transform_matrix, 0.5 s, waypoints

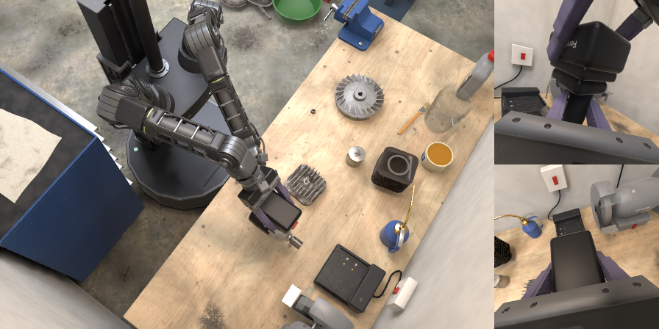R 689 -276 260, 64 -2 -77, -4 -100 -1, 76. L 675 -284 185, 78 -62 -1, -62 -78 0, 34. Camera 810 -630 1525, -21 31 -93, 82 58 1
right matrix: 0.770 -0.036 0.637 0.689 -0.032 -0.999 -0.018 -0.276 0.637 -0.006 -0.770 0.260; gripper: 0.076
left matrix: 0.005 -0.621 0.784 0.675 -0.004 -0.784 -0.621 -0.284 1.000 0.000 -0.006 0.185; gripper: 0.034

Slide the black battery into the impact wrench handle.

right matrix: 0.770 -0.036 0.636 0.689 -0.033 -0.999 -0.017 -0.275 0.637 -0.008 -0.771 0.256; gripper: 0.094
left matrix: -0.007 -0.620 0.784 0.675 0.000 -0.785 -0.620 -0.283 1.000 -0.004 0.006 0.184; gripper: 0.000
